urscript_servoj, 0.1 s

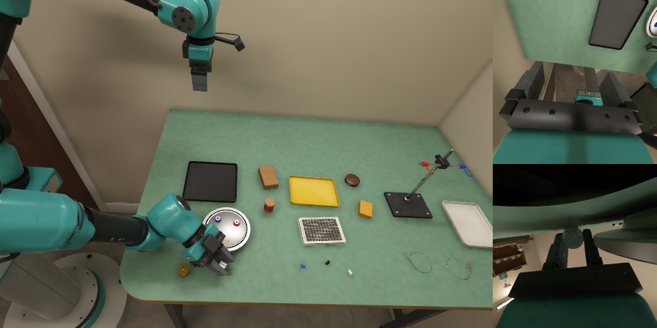R joints -14 56 106 -119 56 -37, 752 -78 27, 72 -39 -58, 48 88 0, 29. L joints -4 27 79 -21 77 10, 649 351 301, 0 0 -100, 0 -100 0, 94. Camera 758 -342 708, 5 67 -74, 100 3 9
servoj([-0.2457, 0.9772, 1.8454, -2.0782, 0.9725, -0.6430]) # right
rq_move(177) # right
servoj([-0.0740, 0.4770, 1.3712, -0.3593, 1.3359, 0.1663]) # left
rq_move(0) # left

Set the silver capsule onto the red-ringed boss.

servoj([-0.2513, 0.9643, 1.8479, -2.0663, 0.9692, -0.6548]) # right
rq_move(204) # right
